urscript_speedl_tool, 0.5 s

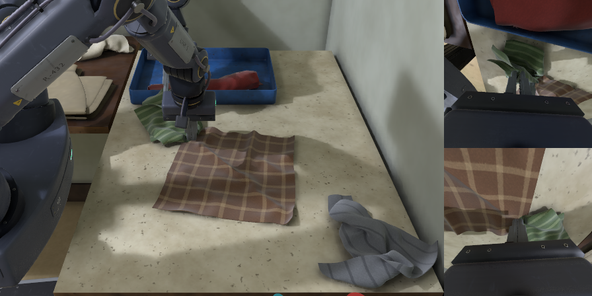R -70 595 870, 0 96 29, -100 0 0, 0. L -125 532 958, -9 94 -34, 99 13 9, 6. Base. Camera 611, 0 59 81, 100 0 0

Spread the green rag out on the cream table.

speedl(in_tool([0.000, 0.000, 0.000, 0.00, 0.00, 0.00]), a=5) # right
rq_move(244) # right
speedl(in_tool([0.020, 0.035, 0.001, 0.23, 0.08, -0.04]), a=5) # left
rq_move(244) # left
set_base([0.000, 0.000, 0.000])
